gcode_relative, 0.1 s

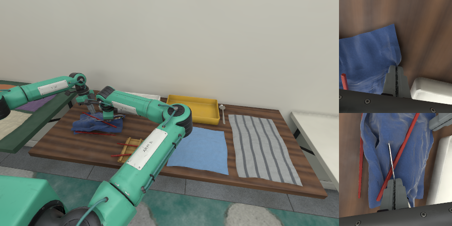R 665 -61 65, 30 24 -92, 88 29 36, 2. L 763 81 26, -12 -24 -96, 99 -7 -10, 2. Base. Camera -41 -431 698, 78 4 -62, 8 -100 4

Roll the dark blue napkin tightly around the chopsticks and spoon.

T1 G91 G1 X-0.8 Y-0.5 Z-0.6 A1.5 B-2.8 C0.2 S3.1
T2 G91 G1 X0.0 Y0.0 Z0.0 A0.0 B0.0 C0.0 S3.4
